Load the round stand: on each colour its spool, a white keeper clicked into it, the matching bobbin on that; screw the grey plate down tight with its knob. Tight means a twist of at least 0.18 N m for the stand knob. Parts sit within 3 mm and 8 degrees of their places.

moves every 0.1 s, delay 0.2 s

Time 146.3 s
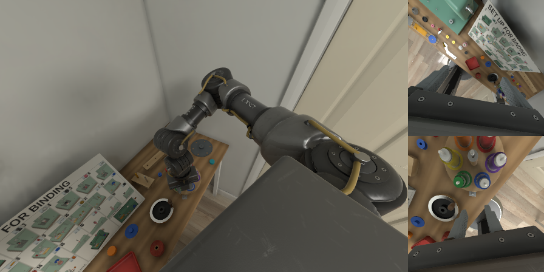C547 R478658318500600500595500533037e509563361 L392568249500600500499500600110e376486186

B498499476
B499499485
R499499498 L500500497
B497499506
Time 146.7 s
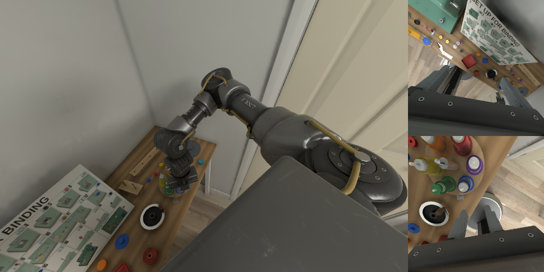C547 R478658318500600500595500533037e512563361 L392567249500600500499500600110e375486188

R499500500 B492499521
B487499534
L500499495 B483498544
R500498497 B479498553
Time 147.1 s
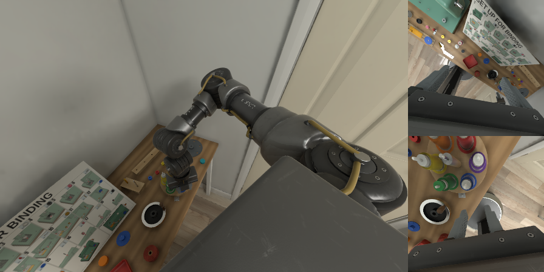C547 R478658317500600500595500533037e514563360 L392568249500600500499500600110e375486190

B476498558
R500500500 B475498561
L501500500 B475498563
B475498563
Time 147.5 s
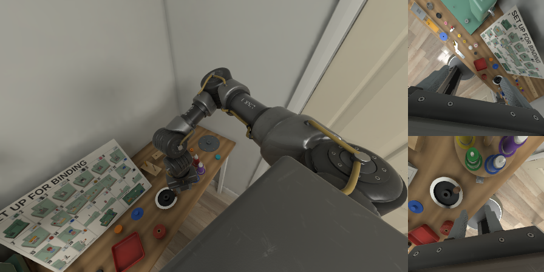C547 R478658318500600500595500533037e515563362 L392568249500600500499500600110e374487193

B477498558
B480499550
B484499540
B488499531
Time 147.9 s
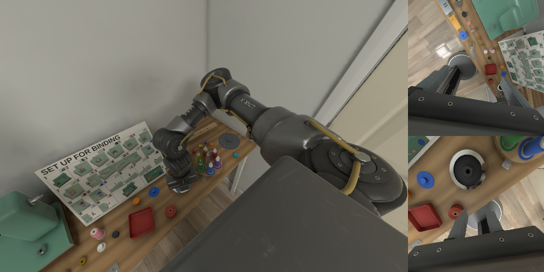C547 R478658318500600500595500533037e514563362 L392568249500600500499500600110e374487192

R501501502 B493500520
L500500503
L500500503
hold
